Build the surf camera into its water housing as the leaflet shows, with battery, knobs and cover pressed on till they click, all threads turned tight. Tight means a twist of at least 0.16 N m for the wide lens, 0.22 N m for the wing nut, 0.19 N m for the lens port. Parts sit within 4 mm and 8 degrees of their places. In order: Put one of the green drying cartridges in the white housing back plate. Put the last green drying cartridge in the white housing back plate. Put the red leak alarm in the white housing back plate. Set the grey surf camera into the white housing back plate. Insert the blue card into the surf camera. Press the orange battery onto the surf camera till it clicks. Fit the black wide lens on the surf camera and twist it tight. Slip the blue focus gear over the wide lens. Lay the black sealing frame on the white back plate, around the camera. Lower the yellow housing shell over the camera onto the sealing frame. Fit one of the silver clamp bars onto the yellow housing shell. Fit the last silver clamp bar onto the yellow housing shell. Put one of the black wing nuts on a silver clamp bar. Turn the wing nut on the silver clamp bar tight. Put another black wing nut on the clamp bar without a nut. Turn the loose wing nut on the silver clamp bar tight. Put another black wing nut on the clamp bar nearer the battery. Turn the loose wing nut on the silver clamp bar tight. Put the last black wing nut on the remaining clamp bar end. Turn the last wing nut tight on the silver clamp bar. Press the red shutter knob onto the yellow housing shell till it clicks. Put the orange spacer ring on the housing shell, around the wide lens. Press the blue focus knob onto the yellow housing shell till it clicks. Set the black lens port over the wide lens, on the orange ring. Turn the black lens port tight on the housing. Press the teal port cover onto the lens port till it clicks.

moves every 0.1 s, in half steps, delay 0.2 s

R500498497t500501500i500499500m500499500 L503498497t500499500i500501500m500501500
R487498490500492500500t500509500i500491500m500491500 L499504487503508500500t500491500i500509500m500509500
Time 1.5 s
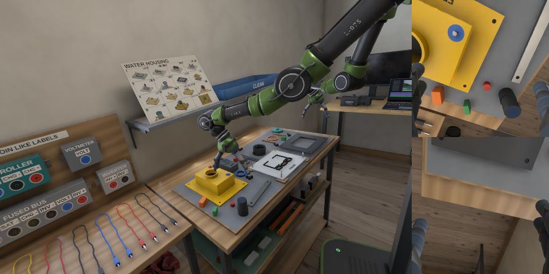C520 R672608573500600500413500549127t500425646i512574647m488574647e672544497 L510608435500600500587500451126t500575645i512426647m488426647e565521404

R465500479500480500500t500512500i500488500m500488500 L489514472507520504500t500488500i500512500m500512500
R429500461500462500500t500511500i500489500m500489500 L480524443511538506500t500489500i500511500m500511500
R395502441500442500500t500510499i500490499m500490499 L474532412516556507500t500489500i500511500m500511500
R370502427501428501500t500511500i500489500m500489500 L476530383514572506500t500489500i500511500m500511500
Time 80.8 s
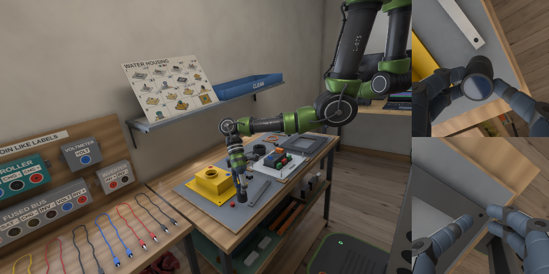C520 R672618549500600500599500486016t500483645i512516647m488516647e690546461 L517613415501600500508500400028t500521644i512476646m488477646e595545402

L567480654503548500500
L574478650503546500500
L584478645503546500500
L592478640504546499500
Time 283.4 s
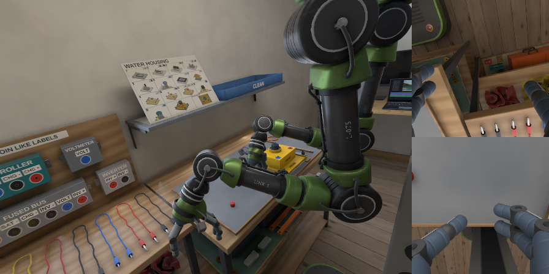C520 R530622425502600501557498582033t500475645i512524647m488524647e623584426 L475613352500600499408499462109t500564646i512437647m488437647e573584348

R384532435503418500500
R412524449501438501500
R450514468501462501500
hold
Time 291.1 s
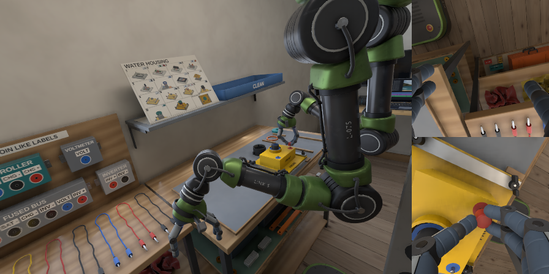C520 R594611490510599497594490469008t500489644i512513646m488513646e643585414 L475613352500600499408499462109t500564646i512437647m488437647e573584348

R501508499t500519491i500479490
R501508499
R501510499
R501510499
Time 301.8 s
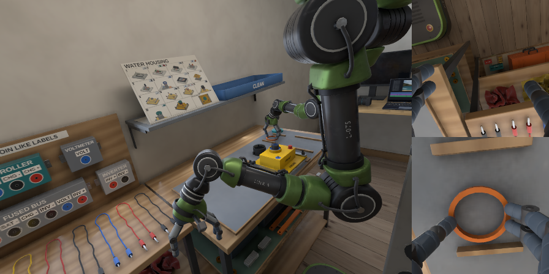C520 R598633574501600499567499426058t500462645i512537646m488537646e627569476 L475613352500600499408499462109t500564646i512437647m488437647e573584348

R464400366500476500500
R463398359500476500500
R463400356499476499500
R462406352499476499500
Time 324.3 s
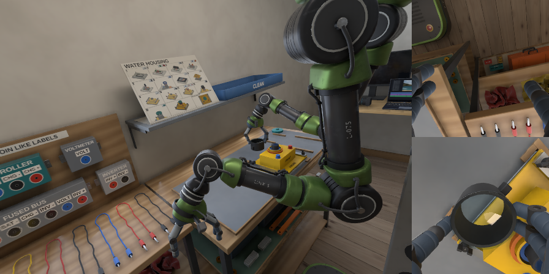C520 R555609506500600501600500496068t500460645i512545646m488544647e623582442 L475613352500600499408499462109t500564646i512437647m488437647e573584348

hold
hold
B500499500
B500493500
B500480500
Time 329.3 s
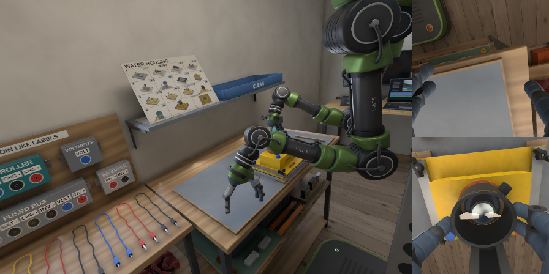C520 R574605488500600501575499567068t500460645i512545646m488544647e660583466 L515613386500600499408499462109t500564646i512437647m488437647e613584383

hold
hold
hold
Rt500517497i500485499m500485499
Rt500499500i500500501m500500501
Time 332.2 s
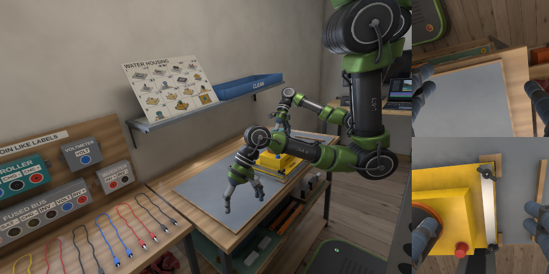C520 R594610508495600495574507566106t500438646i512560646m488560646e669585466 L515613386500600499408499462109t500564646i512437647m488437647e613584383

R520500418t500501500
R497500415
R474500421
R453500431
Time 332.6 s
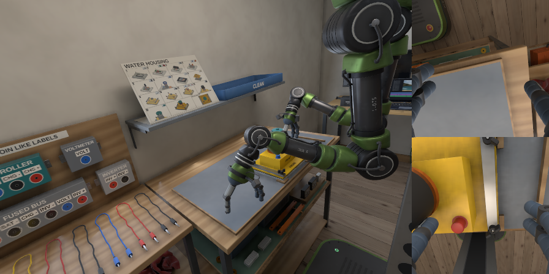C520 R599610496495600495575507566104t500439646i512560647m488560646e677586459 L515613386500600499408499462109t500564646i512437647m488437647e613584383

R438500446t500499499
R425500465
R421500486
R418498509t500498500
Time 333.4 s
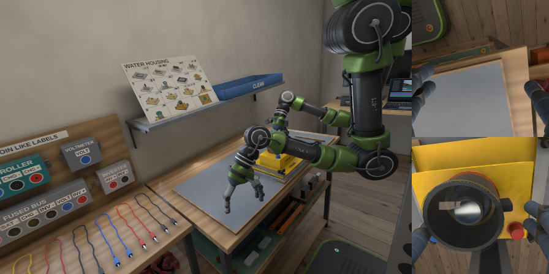C520 R578611490496600495574507567105t500439645i512560647m488560646e665584465 L515613386500600499408499462109t500564646i512437647m488437647e613584383

R495498582
R516498581
R527498566
R521498541
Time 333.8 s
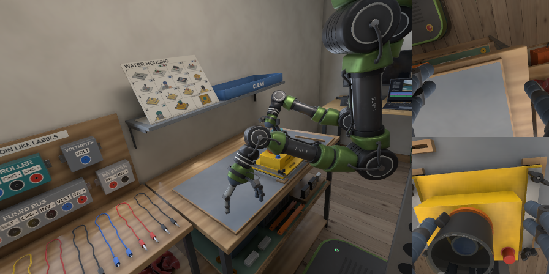C520 R574611502495600495574507567106t500437645i512560647m488560646e659583471 L515613386500600499408499462109t500564646i512437647m488437647e613584383

R513500518
hold
Rt500502501
hold
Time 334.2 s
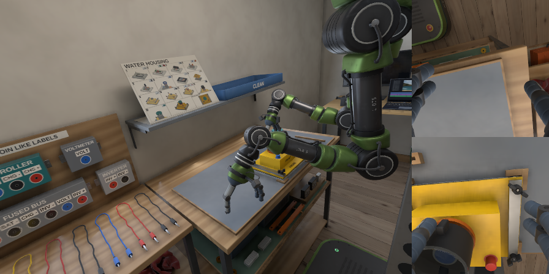C520 R577611507495600495574507567107t500437645i512560647m488560646e659582473 L515613386500600499408499462109t500564646i512437647m488437647e613584383

hold
hold
Rt500502500
R504500501
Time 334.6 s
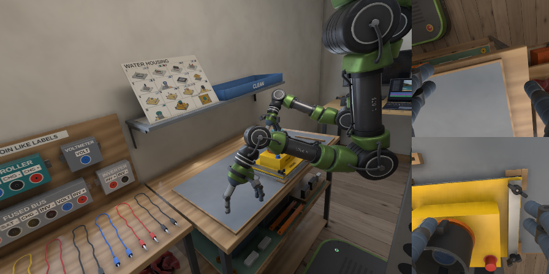C520 R577611507495600495574507566106t500438646i512560647m488560646e659582473 L515613386500600499408499462109t500564646i512437647m488437647e613584383

Rt500502500
hold
hold
hold
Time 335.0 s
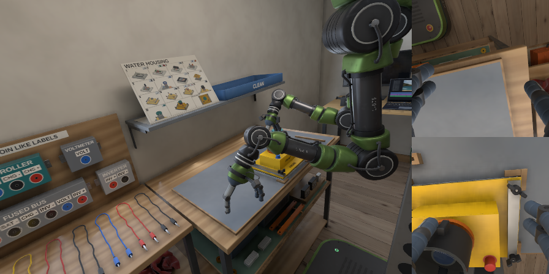C520 R577611508495600495574507566105t500439645i512560647m488560646e659582473 L515613386500600499408499462109t500564646i512437647m488437647e613584383

R525500511
R550500524
R572500524
R583498513
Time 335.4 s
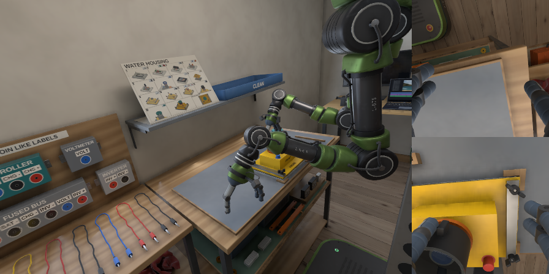C520 R580611509495600495574507566105t500439645i512560647m488560646e660583472 L515613386500600499408499462109t500564646i512437647m488437647e613584383

R583498490
R581498470
R568500449
R554500435
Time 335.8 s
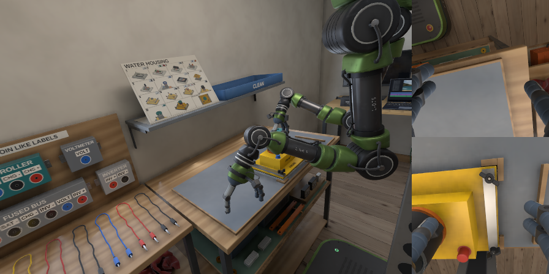C520 R593611509495600495574507566105t500439645i512560647m488560646e668585468 L515613386500600499408499462109t500564646i512437647m488437647e613584383

R532500422
R513500417
R489500418t500499500
R469500424
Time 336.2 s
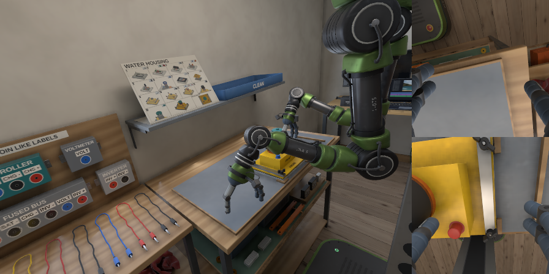C520 R599611498495600495575507566104t500440646i512560647m488560646e676585459 L515613386500600499408499462109t500564646i512437647m488437647e613584383

R448500436
R433498451t500498500
R424498472
R418500492
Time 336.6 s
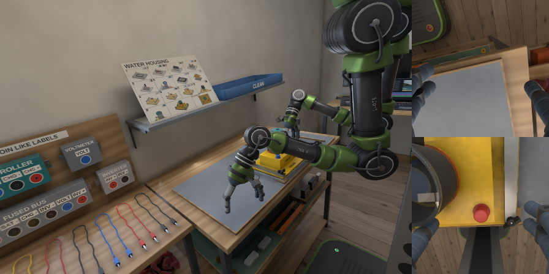C520 R592611488496600495574506566104t500440646i512560647m488560646e677585459 L515613386500600499408499462109t500564646i512437647m488437647e613584383

R419500516t500498500
R428498536
R442498555
R459498569
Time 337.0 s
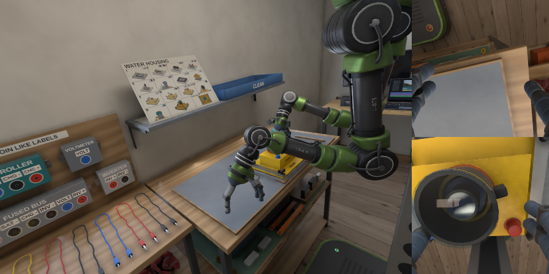C520 R580611488496600495574507567106t500438646i512560647m488560646e667585464 L515613386500600499408499462109t500564646i512437647m488437647e613584383

R479498578
R500498582501500501500t500500499
R524498578
R541500569
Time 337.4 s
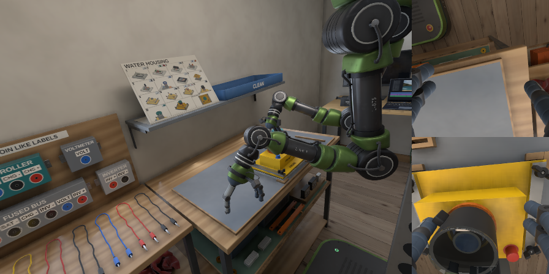C520 R574611500495600495574507567106t500437646i512560647m488560646e659583470 L515613386500600499408499462109t500564646i512437647m488437647e613584383

R538500547t500501500
hold
Rt500502500
hold
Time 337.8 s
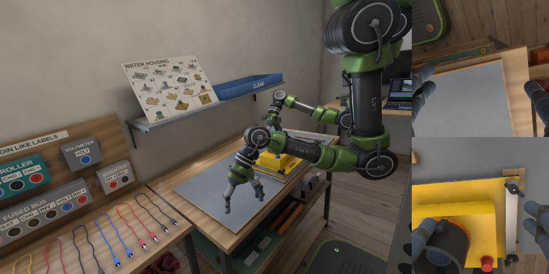C520 R579612509495600495574507567107t500437645i512560647m488560646e660583472 L515613386500600499408499462109t500564646i512437647m488437647e613584383

R501498501t500503501
Rt500504501
R504498501
R507496504t500504501
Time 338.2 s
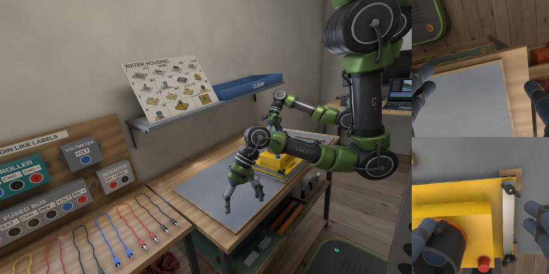C520 R579611509495600495574507567107t500437645i512560647m488560646e660583472 L515613386500600499408499462109t500564646i512437647m488437647e613584383

R510496504
R511496506
R514498506t500504501
R516498507
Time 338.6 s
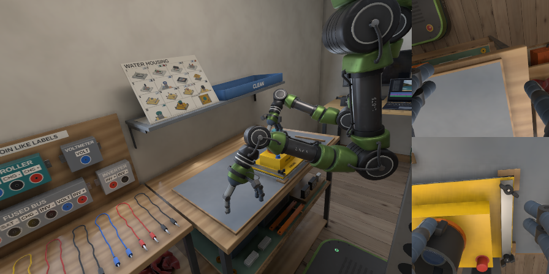C520 R580611510495600495574507567106t500437645i512560647m488560646e660583472 L515613386500600499408499462109t500564646i512437647m488437647e613584383

R517498506
R516498504t500505501
R516498504t500506501
R516498504t500507502
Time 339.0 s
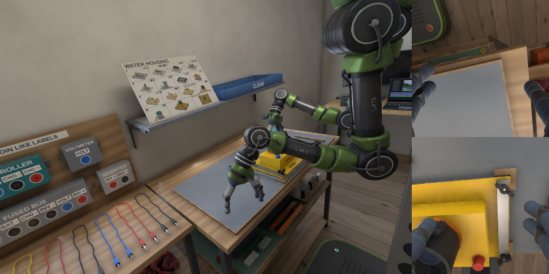C520 R582611510495600496574507567107t500436645i512560647m488560646e661583472 L515613386500600499408499462109t500564646i512437647m488437647e613584383

R518498504
R518500504t500508502
R520500503t500509502
R520500503t500510502
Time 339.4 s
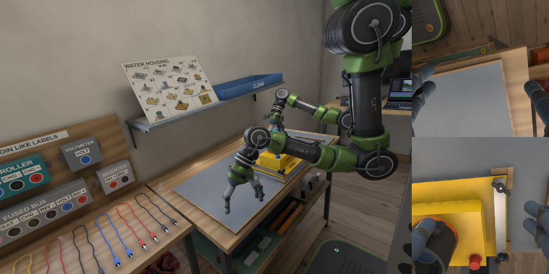C520 R583611511495600496574507567108t500435645i512560647m488560646e662583472 L515613386500600499408499462109t500564646i512437647m488437647e613584383

R520498503
R518498501500500500500t500511501
R517498500
R503498500t500513502
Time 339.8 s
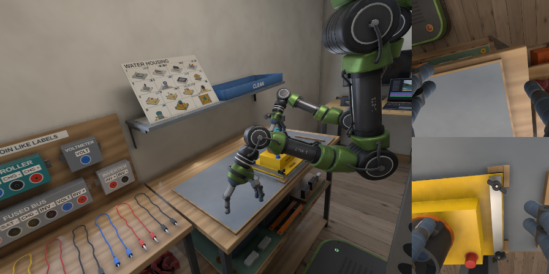C520 R585611511495600496575507566109t500434645i512560647m488560646e663584471 L515613386500600499408499462109t500564646i512437647m488437647e613584383

Rt500514502
Rt500515502
Rt500514502
Rt500514502
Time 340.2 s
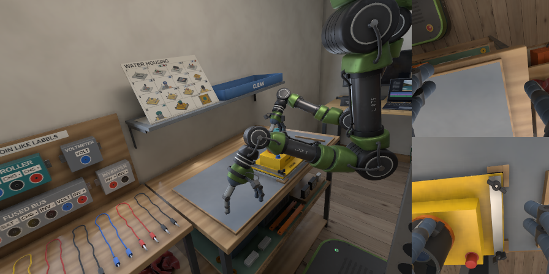C520 R585611511495600496575506566107t500436645i512560647m488560646e663583471 L515613386500600499408499462109t500564646i512437647m488437647e613584383

hold
R506498503t500514502
R500498506
R494490506500498503500
R494466506t500513502
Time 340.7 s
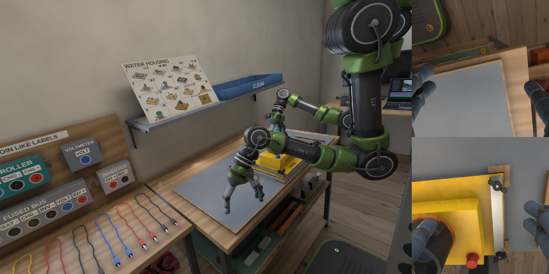C520 R584611511495600496575506566105t500438645i512560647m488560646e663583471 L515613386500600499408499462109t500564646i512437647m488437647e613584383

R501446510499500501500
R513446533500510500500t500495500
R526462565501520499500t500490499
R538492600501532499500t500489498
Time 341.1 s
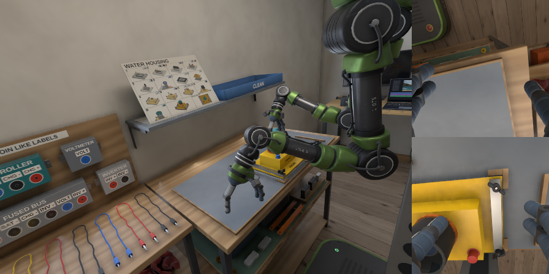C520 R584605513494600496575507566094t500450647i512560647m488560646e660583474 L515613387500600499408499462109t500564646i512437647m488437647e613584383

R548514627501540496500
R554530641501544496500
R555536648503546494500
R557538650503546494500
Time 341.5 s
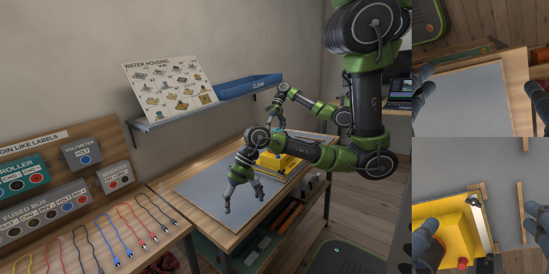C520 R590605531495600497587506550105t500439645i512560647m488560646e660581480 L515613386500600499408499462109t500564646i512437647m488437647e613584383

R557538650503548494500
R557538650503548494500
R557538650503548494500
R557538650503546494500
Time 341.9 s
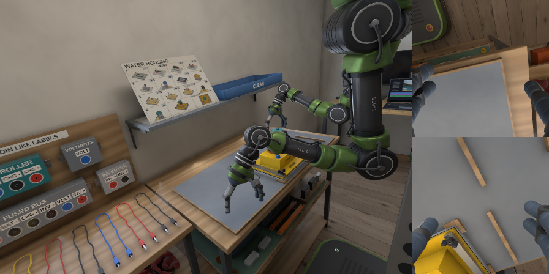C520 R599612556498600498597503526105t500439645i512560647m488560646e660578489 L515613386500600499408499462109t500564646i512437647m488437647e613584383

R555538651503546494500
R555538651503546494500
R554536650503548494500
R555536646503546494500
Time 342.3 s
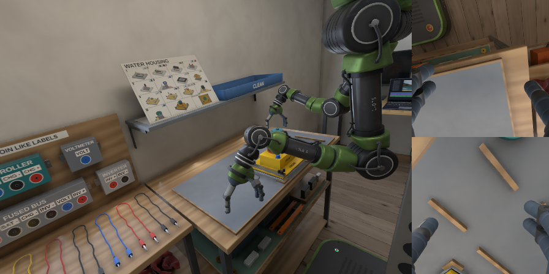C520 R608618580501600499600499500105t500439645i512560647m488560646e659573502 L515613386500600499408499462109t500564646i512437647m488437647e613584383

R553534637503544494500
R544528614501536496500
R531520588501528496500
R518510552
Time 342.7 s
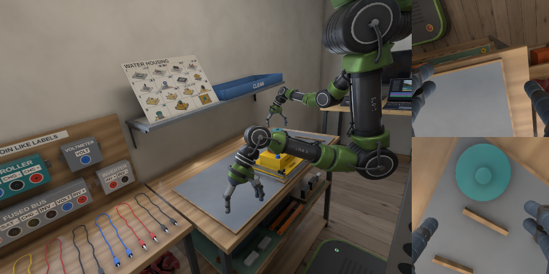C520 R616624603503600498597496476105t500439645i512560647m488560646e658562518 L515613387500600499408499462109t500564646i512437647m488437647e613584383

hold
R503500506
hold
hold
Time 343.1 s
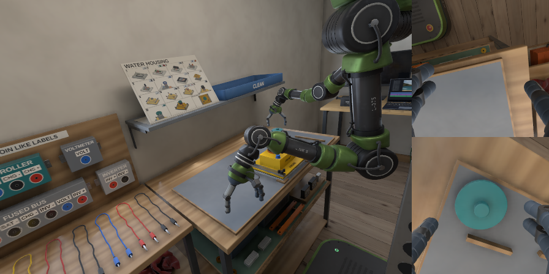C520 R618626610504600498595495469105t500439645i512560647m488560646e658557523 L515613387500600499408499462109t500564646i512437647m488437647e613584383

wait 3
R499496496
R499496496500502500500
hold
hold
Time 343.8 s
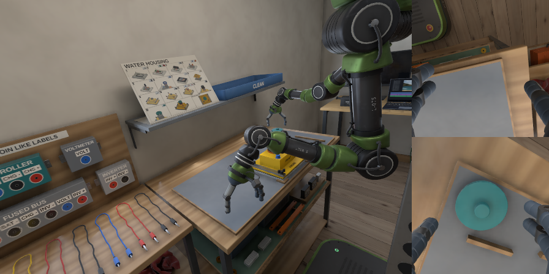C520 R618626610504600498595495469105t500439645i512560647m488560646e658557523 L515613387500600499408499462109t500564646i512437647m488437647e613584383

hold
R500500497t500506500i500496499m500494500
R500502497
R500504497t500506500i500496499m500494500
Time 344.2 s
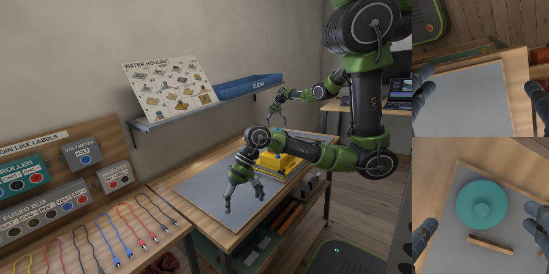C520 R618626609504600498595495468103t500440645i512559647m488559646e658557523 L515613386500600499408499462109t500564646i512437647m488437647e613584383

R500506497t500506500i500494500m500494500
R500508497t500506500i500494500m500494500
R501508496t500506500i500494500m500494500
R503510497t500506500i500494500m500494500
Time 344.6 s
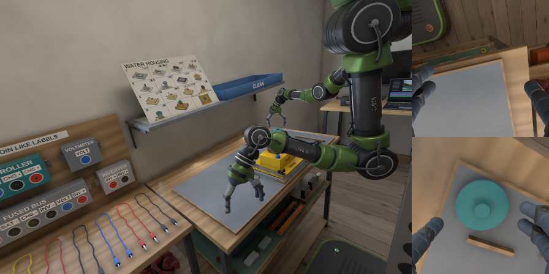C520 R618627609504600498595495468087t500448645i512552646m488551646e657557523 L515613386500600499408499462109t500564646i512437647m488437647e613584383

R503510497t500506500i500494500m500494500
R503510497t500506500i500494500m500494500
R500508497t500506500i500494500m500495500
R500508497501500499500t500505500i500494500m500495500
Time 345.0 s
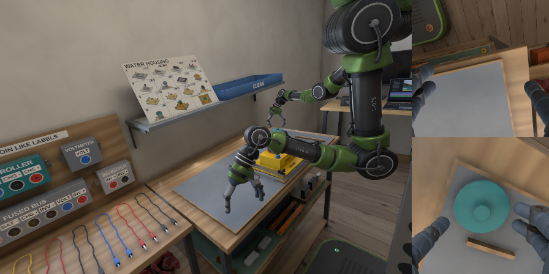C520 R618629609504600498595495468073t500455645i512545646m488544646e658557523 L515613386500600499408499462109t500564646i512437647m488437647e613584383

R500508497t500505500i500495500m500495500
R500508497t500505500i500495500m500495500
R501508499t500505500i500495500m500495500
R501506499t500505500i500495500m500495500
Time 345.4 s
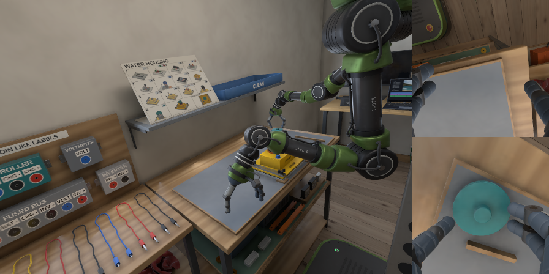C520 R618630609505600498595495468061t500461645i512539646m488539646e657557523 L515613386500600499408499462109t500564646i512437647m488437647e613584383

R501506499t500505500i500495500m500495500
R500506497t500505500i500495500m500495500
R500504497t500505500i500496500m500495500
R500504497t500505500i500495500m500495500
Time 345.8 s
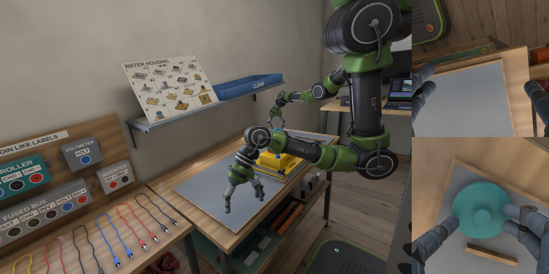C520 R618632609505600499595495468050t500467645i512534646m488533646e657556524 L515613386500600499408499462109t500564646i512437647m488437647e613584383

Rt500505500i500496500m500495500
R501502499t500504500i500496500m500495500
Rt500505500i500496500m500496500
Rt500504500i500496500m500496500
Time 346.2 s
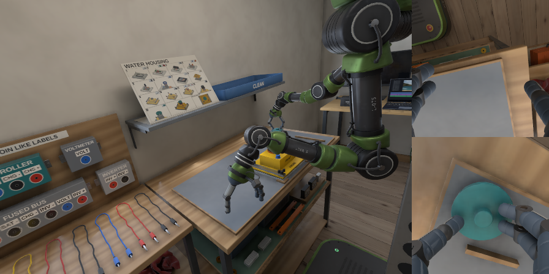C520 R618633609505600499595495468039t500473645i512529646m488527646e657556524 L515613386500600499408499462109t500564646i512437647m488437647e613584383

Rt500504500i500496500m500496500
Rt500504500i500496500m500496500
Rt500504500i500496500m500496500
Rt500504500i500496500m500496500
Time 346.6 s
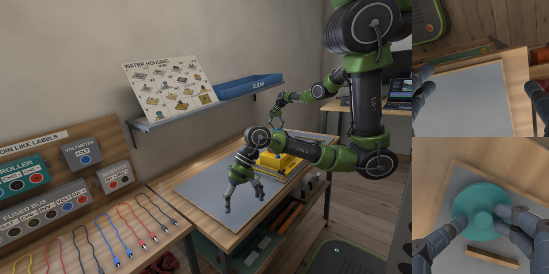C520 R618633609505600499595495468029t500478645i512524646m488523646e657556524 L515613386500600499408499462109t500564646i512437647m488437647e613584383

Rt500504500i500496500m500496500
Rt500504500i500496500m500496500
Rt500504500i500496500m500496500
Rt500504500i500496500m500496500
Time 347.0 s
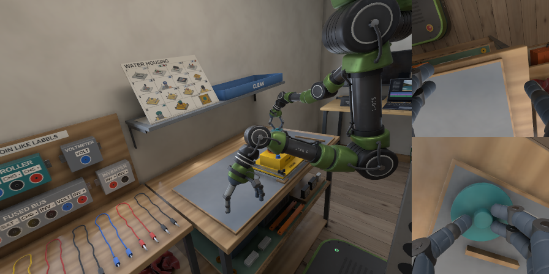C520 R618633609505600499595495468020t500482645i512520646m488519646e657556524 L515613386500600499408499462109t500564646i512437647m488437647e613584383

Rt500499500i500496500m500501500
Ri500496501m500501500
Rt500505498i500498499m500496498
Rt500516494i500492497m500488496
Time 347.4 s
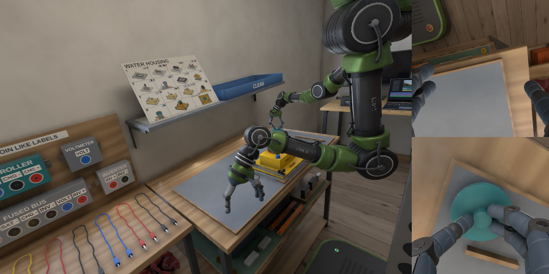C520 R618633609505600499595495468018t500482646i512516647m488518647e657556524 L515613386500600499408499462109t500564646i512437647m488437647e613584383

Rt500517493i500491496m500488496
R500494497t500518492i500487495m500485495
R501486496
R496472482500498500500t500516493
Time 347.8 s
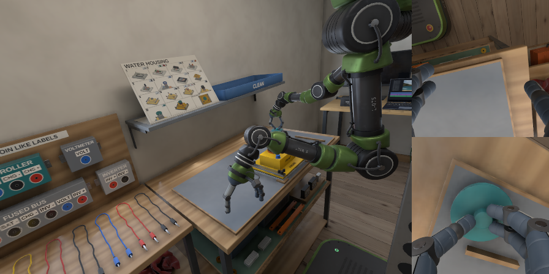C520 R618633609505600499595495468014t500486644i512516646m488517646e657556524 L515613387500600499408499462109t500564646i512437647m488437647e613584383

R490452456500496500500
R480436421500492500500
R474430384500490500500t500517492i500486494m500484494
R469430359499488499500t500519491i500484493m500482493
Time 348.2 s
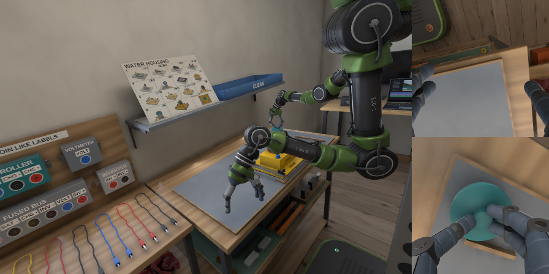C520 R617627604505600499595495470013t500486644i512516646m488517646e658562518 L515613387500600499408499462109t500564646i512437647m488437647e613584383

R466430345499486499500t500521489i500482492m500480492
R464432340499486499500t500522489i500481492m500479491
R463432339499486499500
R463432339499486499500
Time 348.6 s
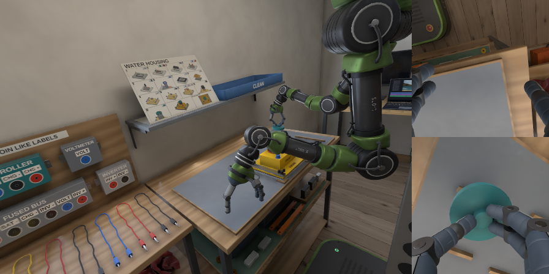C520 R611616582505600500597495477009t500489643i512514645m488516646e660574500 L515613386500600499408499462109t500564646i512437647m488437647e613584383

R461432340497486497500t500515493i500482491m500477489
R463432342497484497500t500517491i500483492m500479491
R461432340497484497500
R463432342499484499500
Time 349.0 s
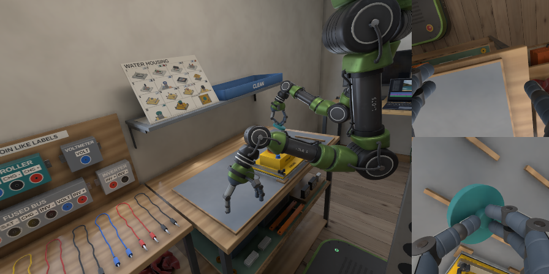C520 R605605556507600500599494485007t500492642i512514646m488517647e661580485 L515613386500600499408499462109t500564646i512437647m488437647e613584383

R464434340499486499500
R459438340497486500500
R453444340497486500500
R440462345497484500500
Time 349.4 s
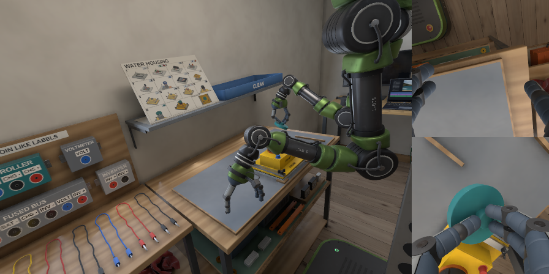C520 R600595531507600501599493493007t500492641i512514646m488517647e663583475 L515613386500600499408499462109t500564646i512437647m488437647e613584383

R426484347499482499500
R413506355499482499500
R404520362499482499500
R409526379499484499500
